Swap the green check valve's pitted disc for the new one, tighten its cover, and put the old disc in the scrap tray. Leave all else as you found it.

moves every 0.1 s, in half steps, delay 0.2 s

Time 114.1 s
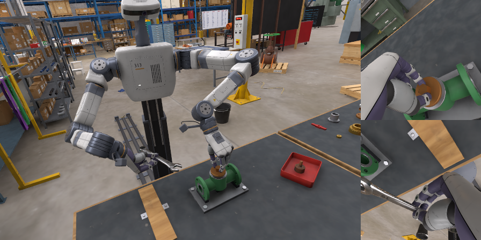C527 R466614396578518560485598490000t514539624i524553625m506554625r490543556l478542551e378601430 L526625386500600500465500594005t517467624i516439625m507456564r490459557l478459552e573544462

L497500501499586502500
L497500501501566503500i503519493r500498499
L499500502501554503500e495468497
L499500502500550500500
L500500500500548500500e500502500
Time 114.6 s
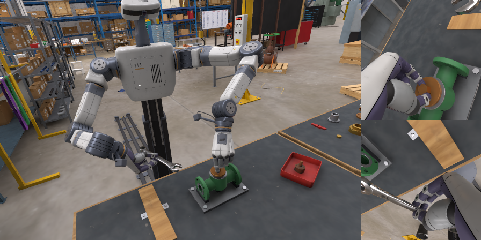C527 R466615395578518560485598490000t514539624i524553625m506554625r490543556l478542551e378601430 L526625386500600500533500594005t516467624i515439625m507455563r490457556l478459551e577538468

L498500499500550500500e510540510
Re500502500 L499500502500554500500e515570515
L499500502500556500500e510576515
L499500502500558500500e500574504
L499500502500572500500e485576489
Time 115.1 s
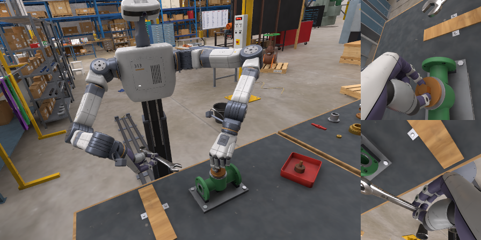C527 R466614395578518560485598490000t514539624i524553625m506554625r490543556l478542551e378601430 L526625386500600500570500572006t516468624i515439625m507455563r490457556l478459551e579547469

L499500502500588500500
L499500502500604500500
L499500502500612500500
L499500502500614500500
L499500502500616500500e402500413
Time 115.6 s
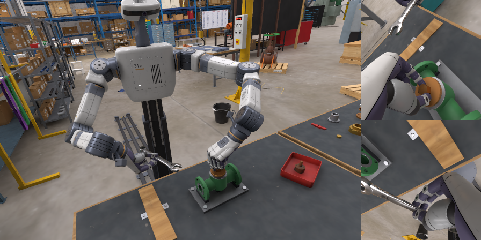C527 R466615395578518560485598490000t514539624i524553625m506554625r490543556l478542551e378601430 L526625386500600500599500513006t516467624i515439625m507455563r490457556l478459551e573559463

L499500502500602500500
L499498502499580497500e425486442
L499498502499550497500
L502498501499524497500
hold
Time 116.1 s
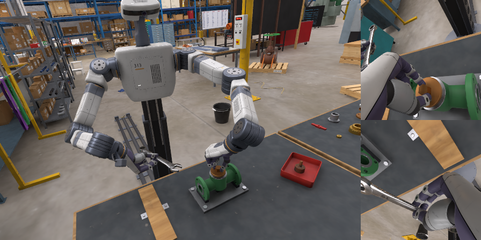C527 R466615395578518560485598490000t514539624i524553625m506554625r490543556l478542551e378601430 L525625386499600500575501434006t517468624i516440625m507455563r490457556l478459551e550560444

hold
Rt507543474i493474484m499480487
hold
hold
hold
